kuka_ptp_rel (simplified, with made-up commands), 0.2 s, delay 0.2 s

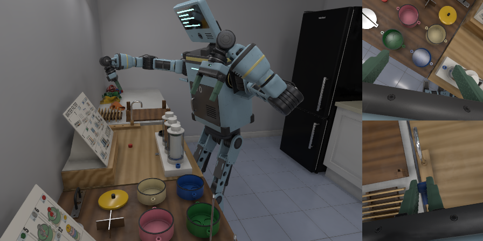R joints 107 65 -92 65 -81 116 21, 412 -549 307, -37 14 -92, 33 94 0, 15. L joints 79 71 -27 122 -93 110 -138, 395 391 456, 44 -1 -90, 0 -100 1, 110. Torso joints 501. Base. Camera 922 1069 654, -51 -79 -33, -85 53 1

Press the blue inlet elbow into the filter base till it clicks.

R: PTP_REL {A1 -0.19, A2 -0.01, A3 -0.10, A4 -0.86, A5 -0.17, A6 -0.15, A7 -0.97}
R: GRIP(7.4)
L: PTP_REL {A1 0.83, A2 -0.94, A3 -0.34, A4 0.33, A5 -0.20, A6 0.93, A7 0.85}
SET_base({forward -2.0, left 21.7, turn_left 5.08})
